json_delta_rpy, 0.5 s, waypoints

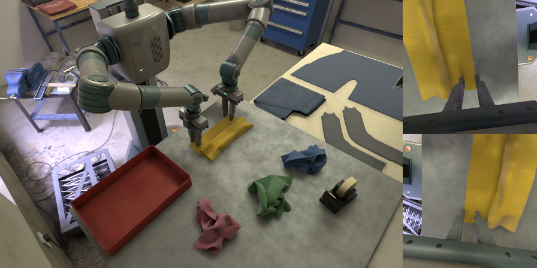R 541 -105 19, 0 0 -100, 100 1 0, 26. L 536 120 19, 0 0 -100, -100 -1 0, 28. Base. Camera 1134 -585 887, -51 45 -73, 70 71 -5

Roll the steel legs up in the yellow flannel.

{"right": {"position": {"x": 1.4, "y": 1.1, "z": -7.3}, "rotation": {"roll": 0.0, "pitch": 0.0, "yaw": 0.1}}, "left": {"position": {"x": 2.4, "y": 0.2, "z": -6.0}, "rotation": {"roll": 0.0, "pitch": -0.1, "yaw": 0.0}}, "base": {"forward": 0.2, "left": 0.0, "turn_left": 0.0}}
